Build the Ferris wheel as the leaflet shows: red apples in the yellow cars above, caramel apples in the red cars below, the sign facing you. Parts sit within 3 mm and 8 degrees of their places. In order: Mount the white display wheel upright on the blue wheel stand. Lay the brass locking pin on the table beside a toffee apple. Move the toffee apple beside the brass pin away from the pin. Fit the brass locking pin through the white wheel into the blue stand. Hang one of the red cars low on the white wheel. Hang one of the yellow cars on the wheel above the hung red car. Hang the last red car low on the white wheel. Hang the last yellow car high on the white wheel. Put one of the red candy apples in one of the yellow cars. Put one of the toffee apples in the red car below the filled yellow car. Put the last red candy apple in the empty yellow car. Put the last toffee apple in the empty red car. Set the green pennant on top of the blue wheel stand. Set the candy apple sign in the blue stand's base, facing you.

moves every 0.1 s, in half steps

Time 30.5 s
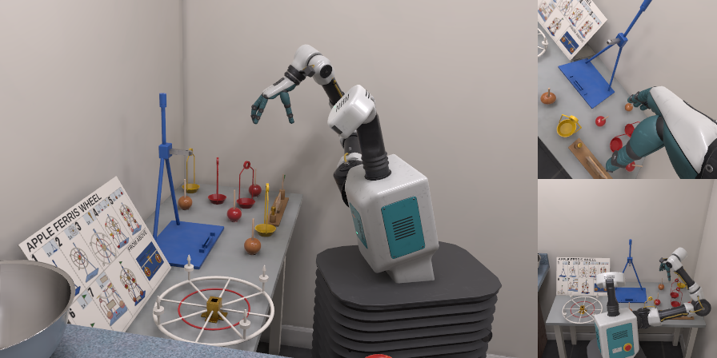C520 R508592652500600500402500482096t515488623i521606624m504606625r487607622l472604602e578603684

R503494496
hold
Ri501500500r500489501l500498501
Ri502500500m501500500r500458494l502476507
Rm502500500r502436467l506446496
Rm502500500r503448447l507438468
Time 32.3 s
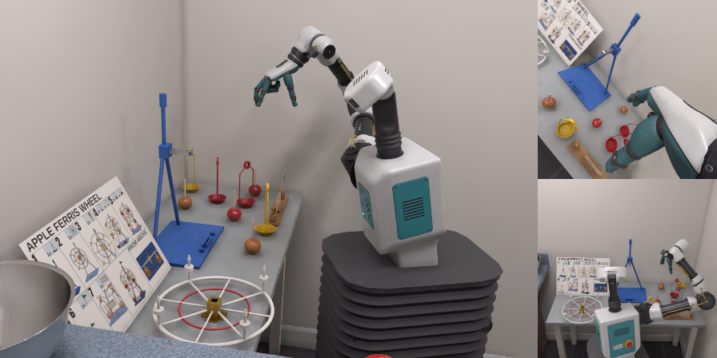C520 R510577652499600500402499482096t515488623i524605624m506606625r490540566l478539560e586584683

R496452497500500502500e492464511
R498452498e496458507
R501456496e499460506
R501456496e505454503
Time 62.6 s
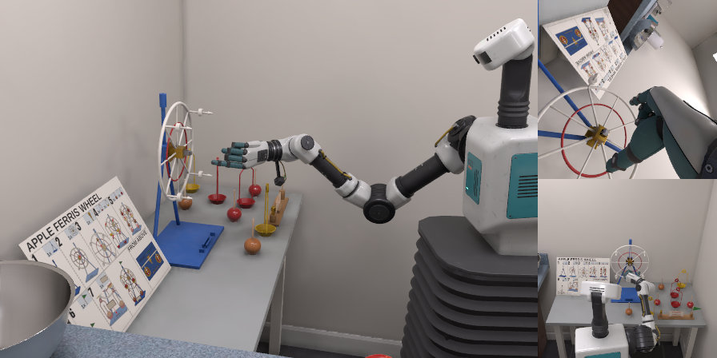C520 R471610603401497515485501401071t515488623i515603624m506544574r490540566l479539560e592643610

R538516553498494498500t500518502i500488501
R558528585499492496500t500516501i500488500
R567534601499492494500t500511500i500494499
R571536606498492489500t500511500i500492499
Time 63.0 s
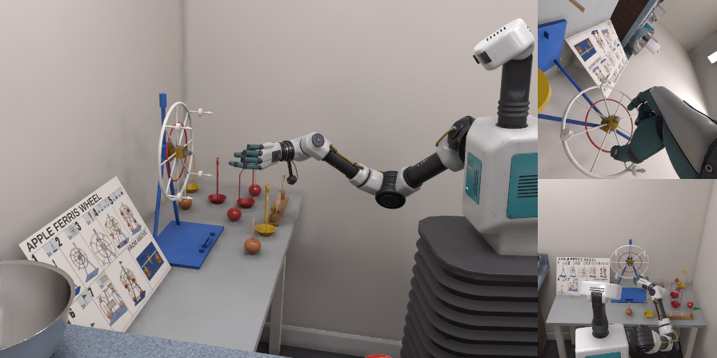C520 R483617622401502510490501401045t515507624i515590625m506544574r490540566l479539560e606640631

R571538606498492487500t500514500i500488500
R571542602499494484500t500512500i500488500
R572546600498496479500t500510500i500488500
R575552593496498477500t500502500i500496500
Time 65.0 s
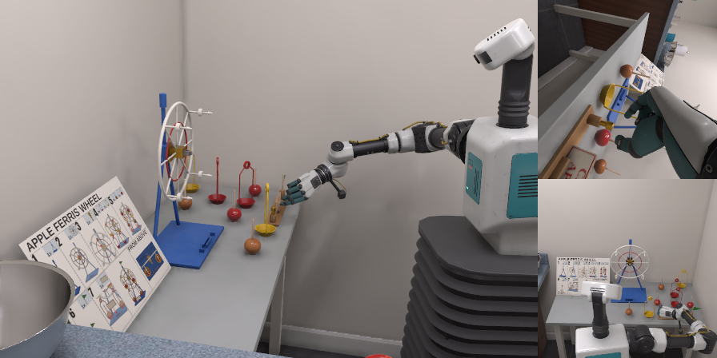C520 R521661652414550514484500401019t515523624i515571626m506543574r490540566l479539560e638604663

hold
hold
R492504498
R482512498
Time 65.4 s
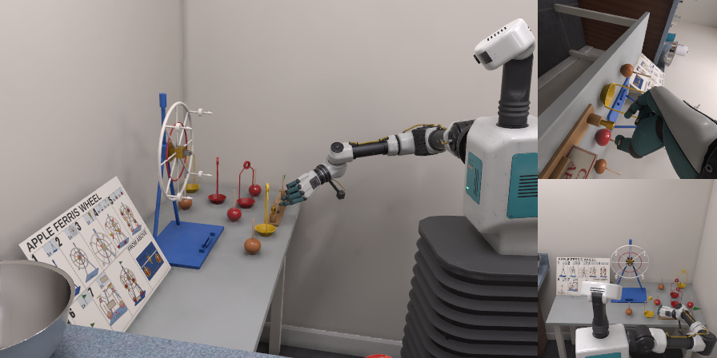C520 R520662652414550514484500401019t515523624i515571626m506543574r490540566l479539560e638606662

R474520497
R470522498500498498500
R470524498
R473524501500500500500
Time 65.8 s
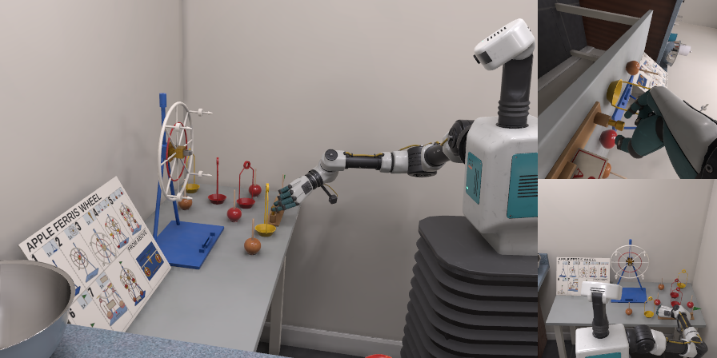C520 R513668652415550513485500401019t515523624i515571626m506543574r490540566l479539560e634622655

R486514499
hold
R502496498
hold
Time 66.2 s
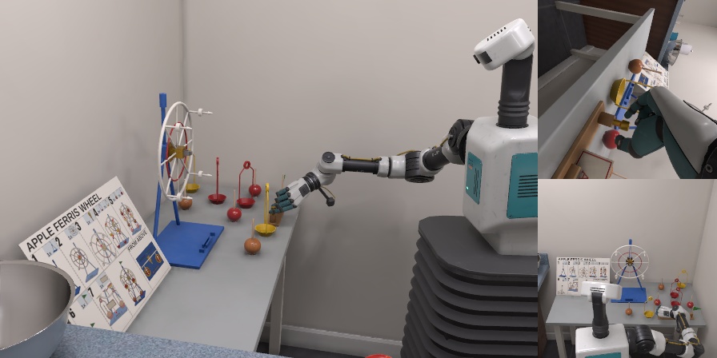C520 R512669652414550513485500401019t515523624i515571626m506543574r490540566l479539560e632626653

Rt500505500i500494500
hold
Ri500494500
R502494498t500504500i500494500
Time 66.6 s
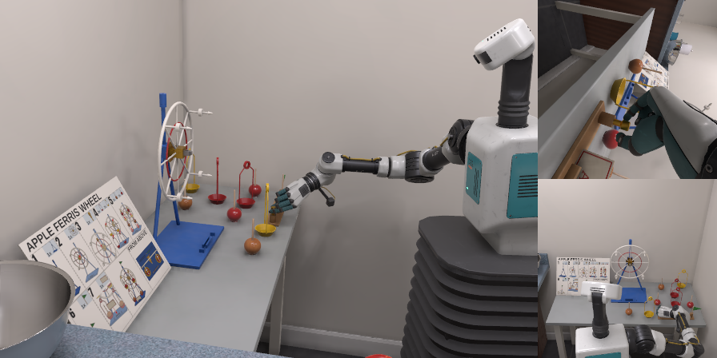C520 R512670652414550513485500401012t515528624i515565626m506543574r490540566l479539560e632627652

Rt500503500i500494500
Rt500503500i501494500
Rt500504500i501494500
Rt500504500i501494500
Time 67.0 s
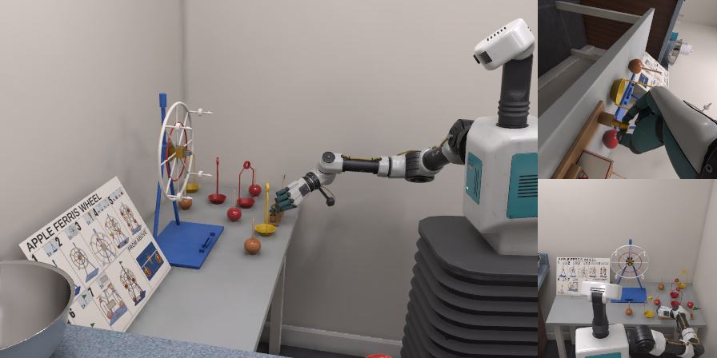C520 R512669652414550513485500401006t515531624i516559626m506543574r490540566l479539560e632626653

Rt500500499i500497499
Rt501504499i501493498m500500499r500500499l500500499
Rt501509497i502490496m500500497r500500497l501500497
Rt501511497i502490496
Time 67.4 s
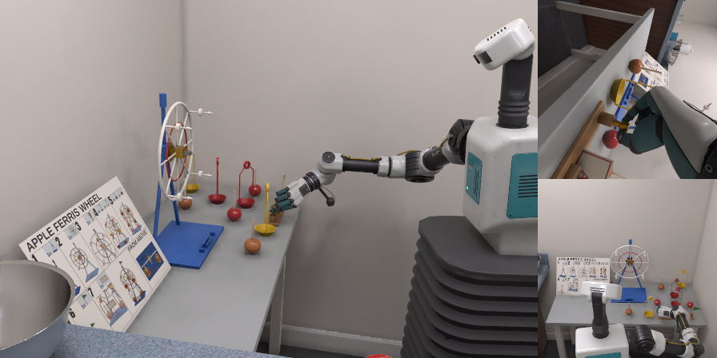C520 R512669652414550513485500401004t515531624i516558626m506543573r490540564l479539558e632626653

Ri502489496m500500497r500500497
Rm500500497r500500497l501500497
Rm500500497
Rm500500497r500500497
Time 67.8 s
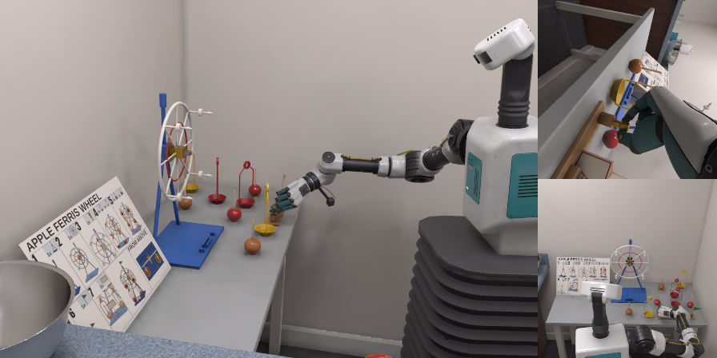C520 R512669653414550513485500401004t515532624i516557625m506544569r490540561l479539555e632626653

Rm500500497r500500497l500500498
hold
Rm500500497r500501497l500501498
R502492498
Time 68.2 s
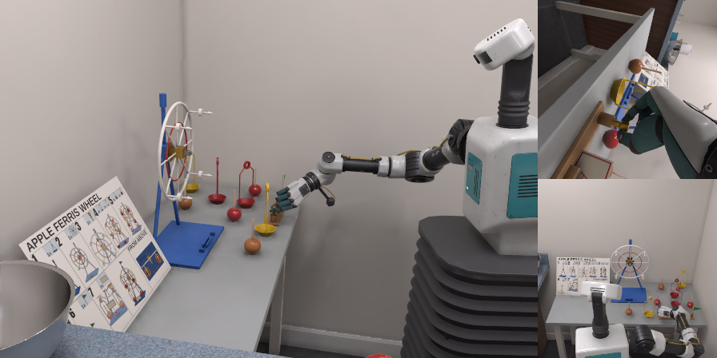C520 R512669653414550513485500401004t515532624i517557625m506544566r491540558l479540553e632626653

R502474498m500500497l500501499
R500452498
R500430500m500501498r499501499l500501499
R498414502
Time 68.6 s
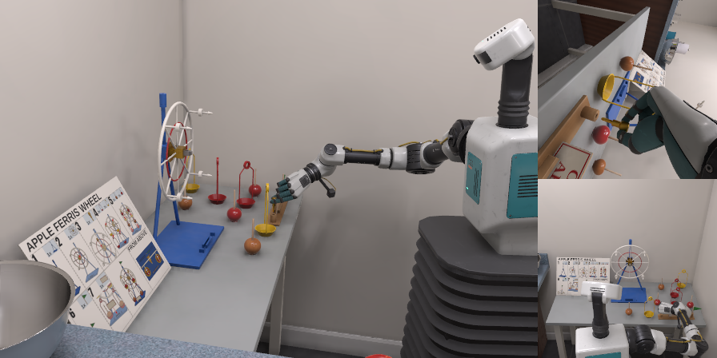C520 R512659653414550513485500401004t515532624i517557625m506544563r490541557l479541552e633620656

R480398496
R458386486500502500500i501490497r500502499
R437386467500506500500
R427398449500508500500
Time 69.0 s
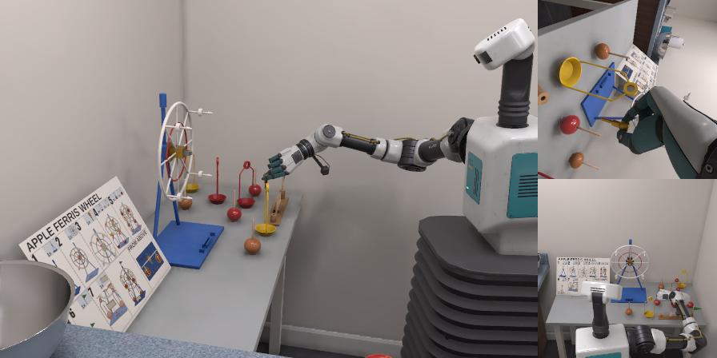C520 R502637649415550515482500402004t515532624i516557626m506545563r490543556l478541551e626618656

R419404435500510502500
R420410433500510502500
R418410431502510502500
R416412428502512500500
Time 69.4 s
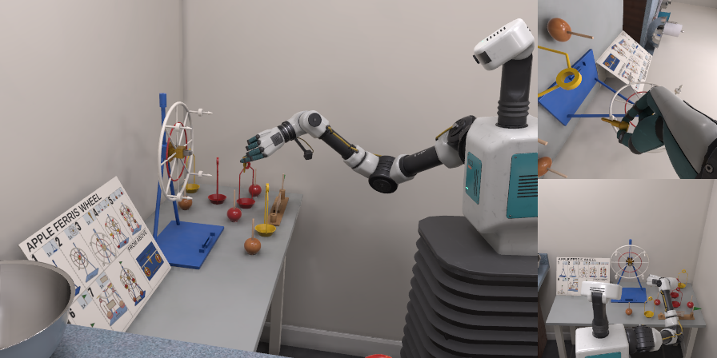C520 R485619636416550521476500403004t515532624i516557626m506545563r490543556l478541551e601629638

R417416426502512500500
R415418426500512502500
R413422426500514502500
R413424426502514502500
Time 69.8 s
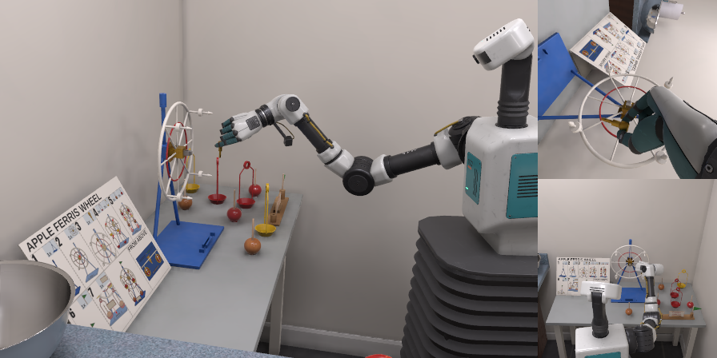C520 R466603621418550528467499406004t515532624i516557626m506545563r490543556l478541551e576623614

R411430425502512500500
R414438430502512502500
R430456443502512502500
R449476461502510502500
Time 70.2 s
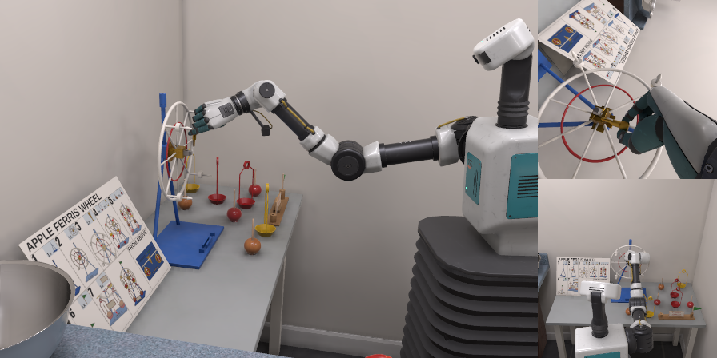C520 R449592607421550534460500408004t515532624i516557626m506545563r490543556l478541551e563605595

R473490480
hold
hold
hold
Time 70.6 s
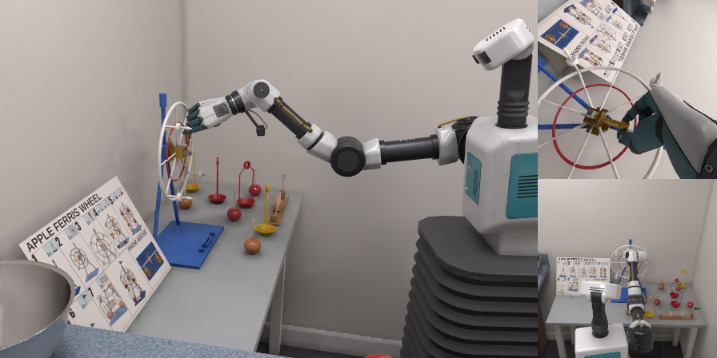C520 R447592606421549536459499409004t515532624i516557626m506545563r490543556l478541551e561602592

hold
R502496498
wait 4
R504496499
hold
hold
hold
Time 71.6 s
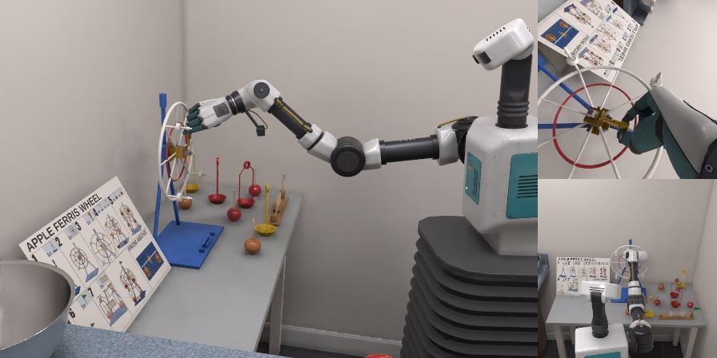C520 R447592606421549536459499409004t515532624i516557626m506545563r490543556l478541551e561602593

R501508496500502500500
R499516496500504502500
R499514494
hold
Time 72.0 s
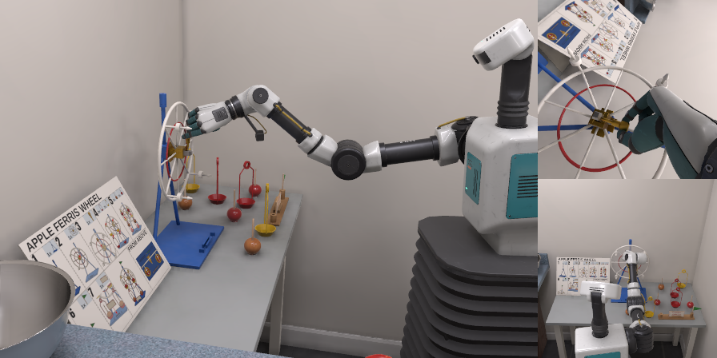C520 R447595606421549537457499410004t515532624i516557626m506545563r490543556l478541551e562604592

hold
hold
hold
R504500499
R504506499
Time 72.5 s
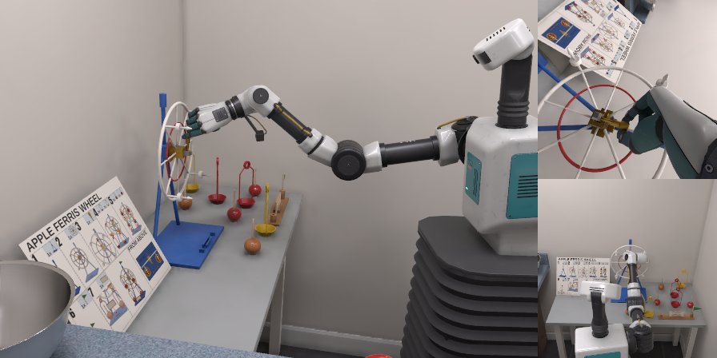C520 R447595606421549537457499410004t515532624i516557626m506545563r490543556l478541551e562604592

R502508498
R503510496
R503496496
R502494498
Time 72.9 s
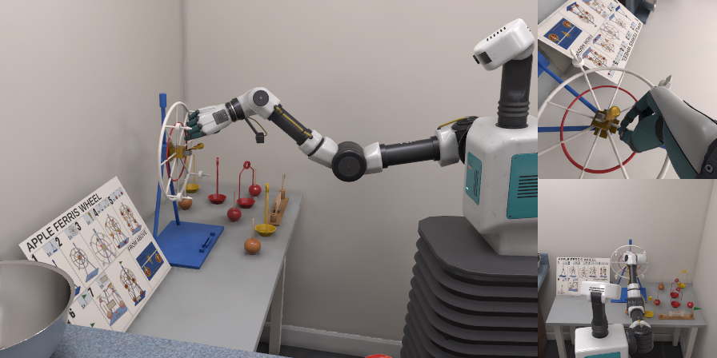C520 R447596606421549537457499410000t516538622i517550624m506545563r490543556l478541551e562605592

Ri501496498l500501500
hold
hold
hold
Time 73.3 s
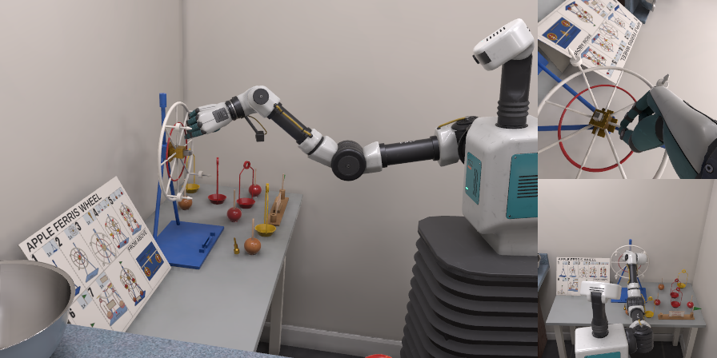C520 R447596606421549537457499410000t516538622i517550623m506545563r490543556l478542551e562605592

hold
Rt499497502i499504502m500499508r500498507l501497506
Rt499499502i499503502m500499512r500497510l501497509
Ri499501502
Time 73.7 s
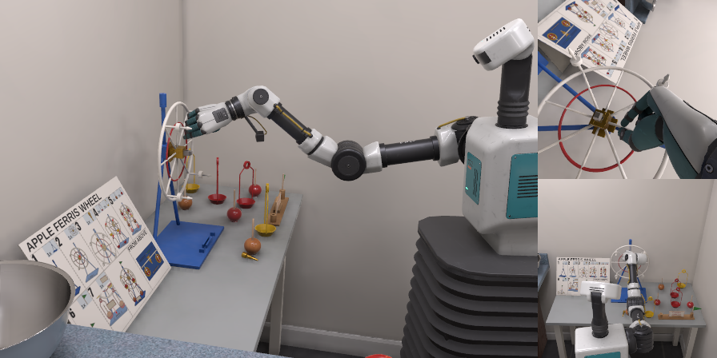C520 R447596606421549537457499410000t515536624i517553625m507543572r490540563l479539558e562605592

Rt500503501i500498501
Rt500504500
R504492499t500505500
R504490501500500502500t500503500i500498500
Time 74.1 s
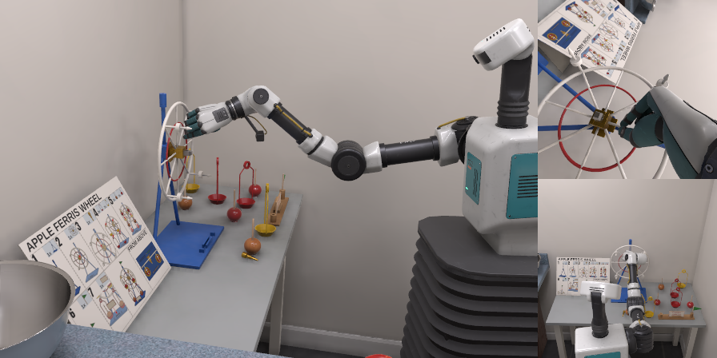C520 R447595606421549537457499410000t515539625i517551626m506544575r490540566l479539560e562605592

Rt501505498i501495498m500500498r500500499l500500499
Ri501494498m500500497r500500497l500500497
Rm500500497
Rm500500497r500500497l501500497
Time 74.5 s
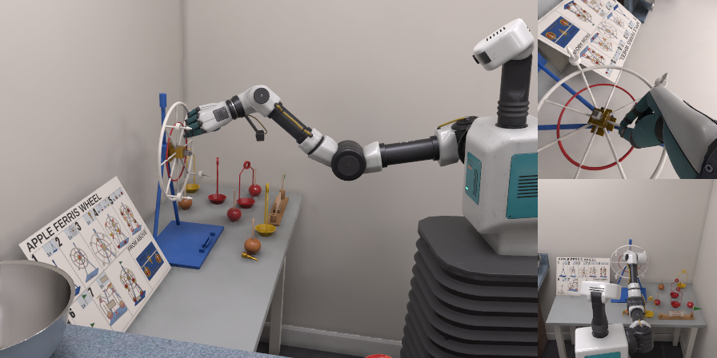C520 R447595606421548537457498410000t515539624i517551625m506544572r490540563l479539557e562605592

R504498499m500500497r500501498l500501498
R504502499t500505499m500500497r500501498
R504506501l500501499
R502506498
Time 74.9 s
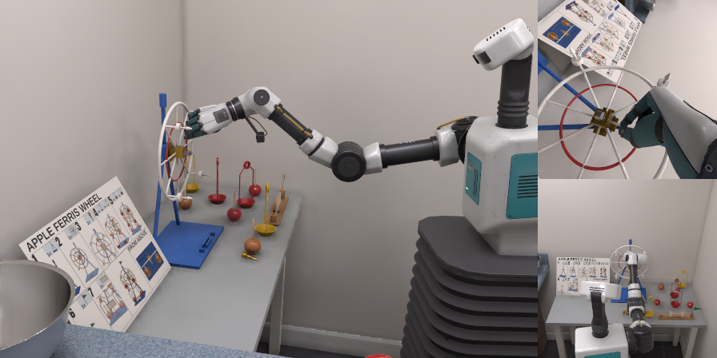C520 R447596607421548537457498410000t515539624i517551625m507544568r490541561l478540555e562605593

R502506498t501504499i501496499
R503506496
R503508496
R502508498
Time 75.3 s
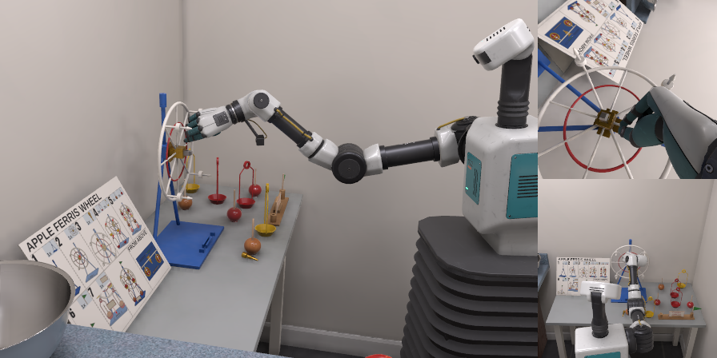C520 R447599607421548537457498410000t515539624i517551625m507544568r490541561l478540555e563607593

R502508498
R504508499
R505508497
R503504496
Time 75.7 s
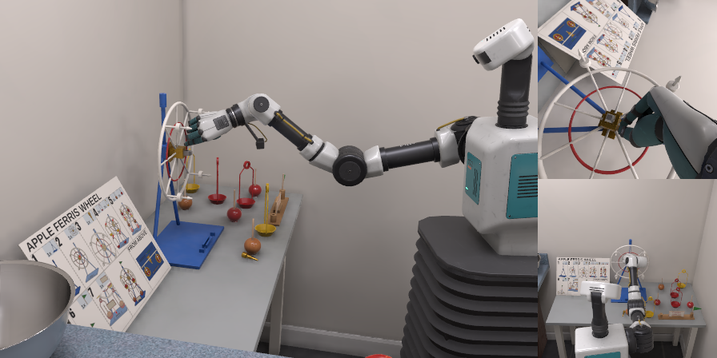C520 R447601607421548537457498410000t515539624i517551625m507544568r490541561l478540555e563609593

Ri500497499
Rt500503499
hold
Rt500503498i501497499
hold
Rt500503498i500499499
Rt500497500i499507501m500500502r500500501l500499501
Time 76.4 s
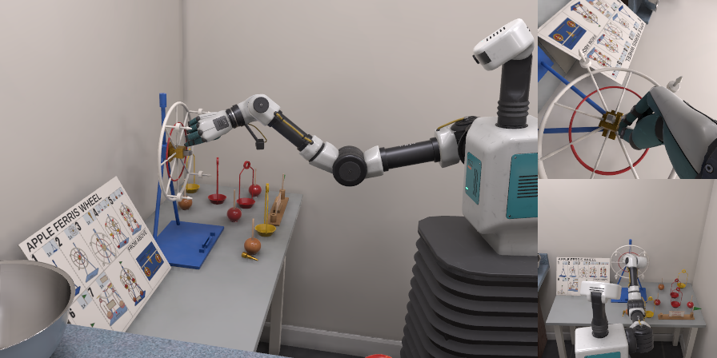C520 R447601607421548537457498410000t515538624i518549625m507544568r490541561l478540555e563609593

Rt500488500i498520503m500500504r500500502l501499503
Rt500484500i498523501m500500506r500501503l500499504
Rr500500503
Rt500493500i499510498
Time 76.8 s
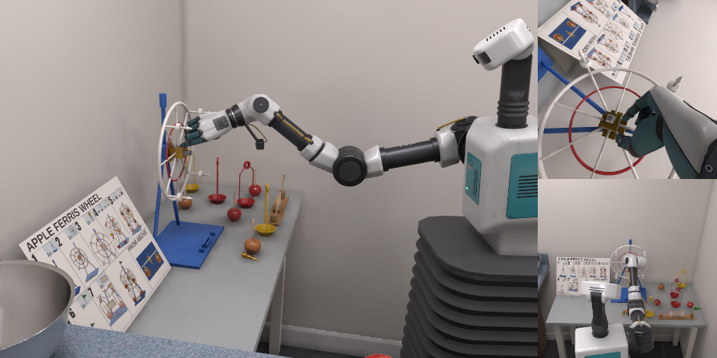C520 R447601607421548537457498410017t515524624i516568627m507544574r490541564l478539559e563609593

Ri499504499
Rr500499501
Rt500501500
hold
Rr500500501
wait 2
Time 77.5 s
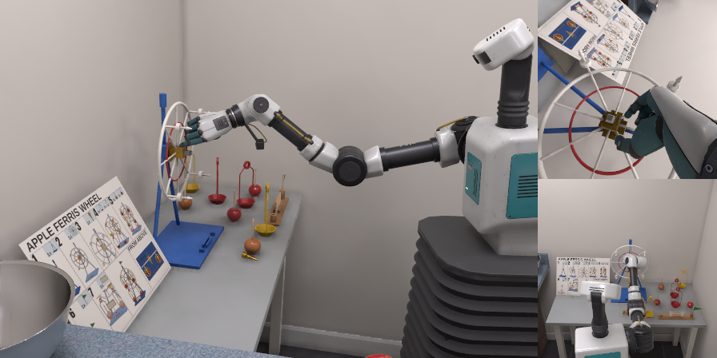C520 R447601607421548537457498410021t515522624i515572626m507544575r490540566l478539559e563609593

R520484490t500504501i500494500
R540478484500498500500
R557490479498492500500t500504500i500494500
R569514483498486500500t500505500
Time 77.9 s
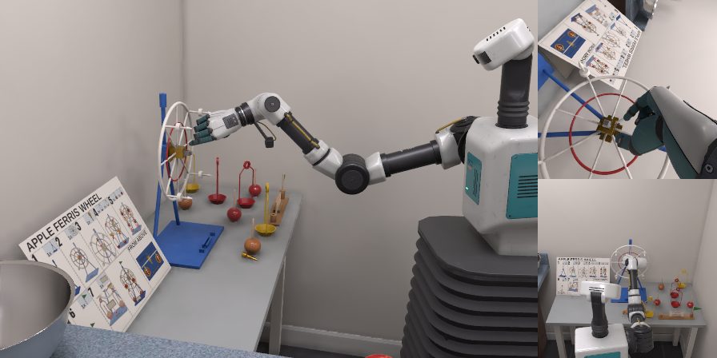C520 R455600603419549534460497408014t515526625i515566626m507544575r490540566l478539559e566615593

R580548485496476501500t500505499i501495499m500500499r500500499
R588574487495468503500t500503500i500499500m499500500r499500500
R590588489497464505500
R592590490498462508500
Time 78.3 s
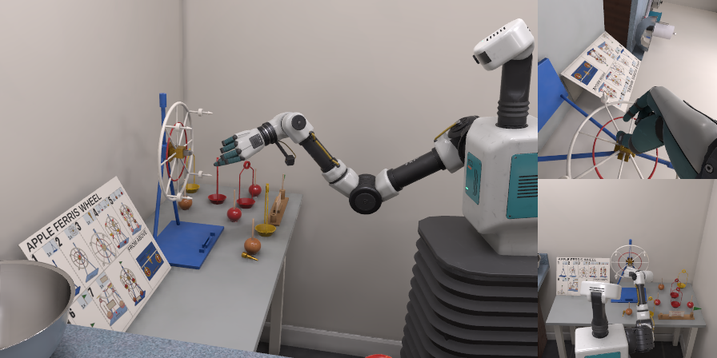C520 R473615600413546514481495402009t515530624i515564626m506544574r490540566l478539559e579634604

R592592490500464508500
R591592494502468511500r501500500l501500500
R590592498502472511500
R590590500502476509500
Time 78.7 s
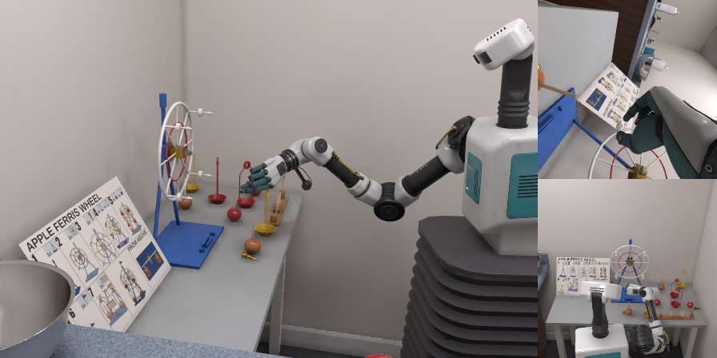C520 R491634599408540495503496400009t515530625i515564626m506544574r490540566l479539559e602646620

R587592501504478509500
R581588504504480509500
R560572504505484507500
R538552502503490505500
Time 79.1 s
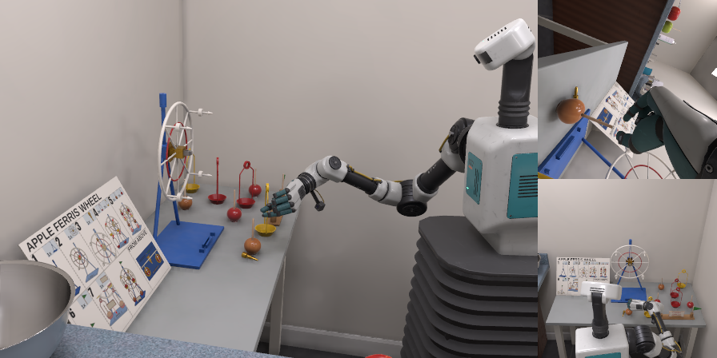C520 R506651599407535485516500401009t515530625i515564626m506544574r490540566l479539559e622647632

R518528500502494502500
hold
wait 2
R502496498
hold
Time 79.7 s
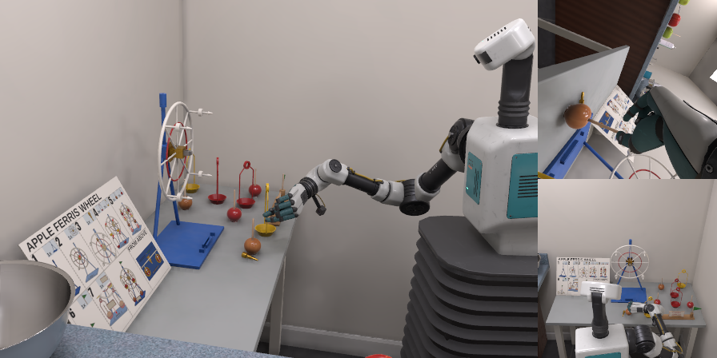C520 R507654599408534484517500402009t515530625i515564626m506544574r490540566l479539559e625646633

R493506496
R477524493
R467536491
R467536491
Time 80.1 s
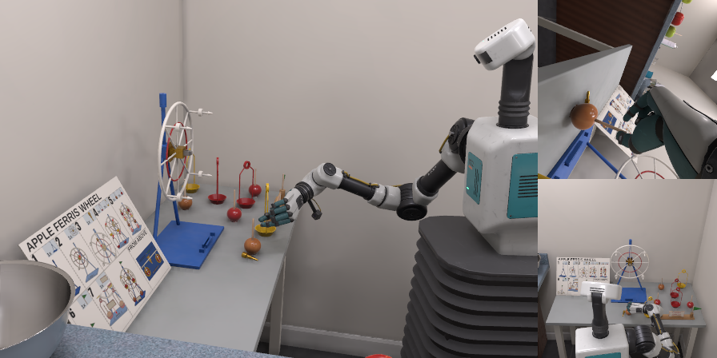C520 R503659599408534483518500402009t515530625i515564626m506544574r490540566l479539559e621649628

R471530494
R475526493
R483518495
hold
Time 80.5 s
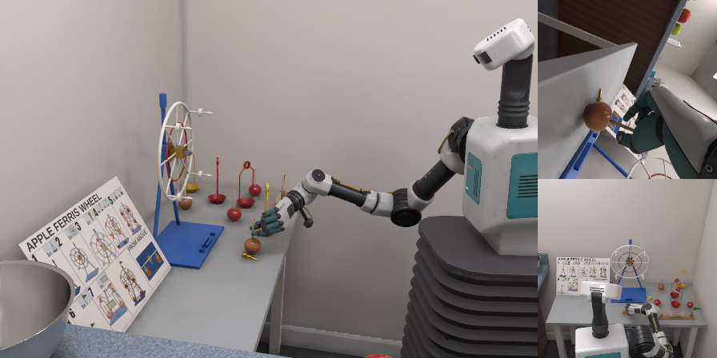C520 R497665598408534484518500402009t515530625i515564626m506544574r490540566l479539559e615651622

R500498498
hold
hold
R500496498t500505500i501494500
hold
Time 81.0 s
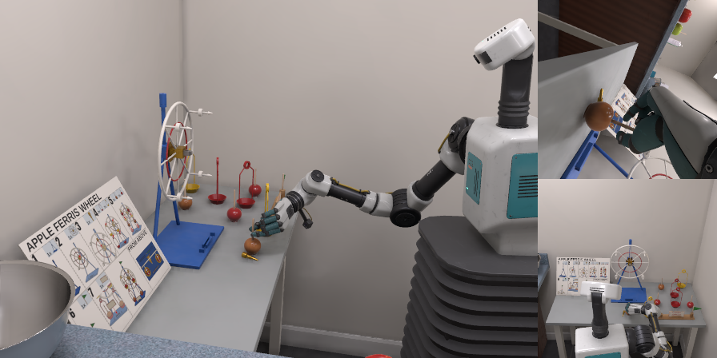C520 R497665598408534484517500402008t515531625i515564626m506544574r490540566l479539559e615651622

Rt500505500i501494500
Rt500505500i501494500
Rt500505500i500494500m501500500
Rt500505500i500494499
